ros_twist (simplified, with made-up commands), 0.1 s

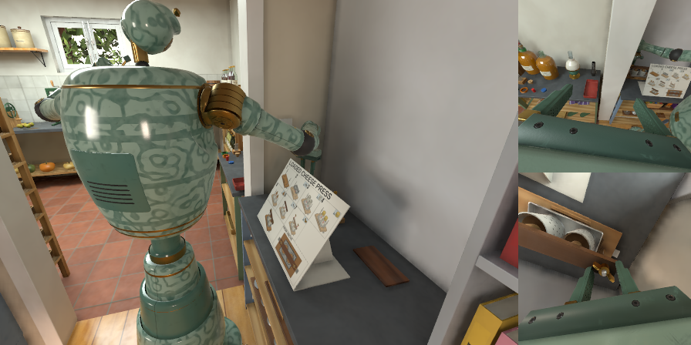R 520 -462 146, -1 0 -100, 43 90 0, 40. L 464 301 536, 40 -80 -45, -91 -40 -10, 110. Base. Camera -605 -489 593, 90 22 -38, 23 -97 -1

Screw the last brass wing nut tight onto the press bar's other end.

right_twist: {linear: {x: 0.000, y: 0.004, z: 0.007}, angular: {x: 0.00, y: 0.00, z: 0.00}}
right_gripper: {position: 0.040}
left_twist: {linear: {x: 0.000, y: 0.000, z: 0.000}, angular: {x: 0.00, y: 0.00, z: 0.00}}
left_gripper: {position: 0.110}
cmd_vel: {linear: {x: 0.000, y: 0.000}, angular: {z: 0.00}}
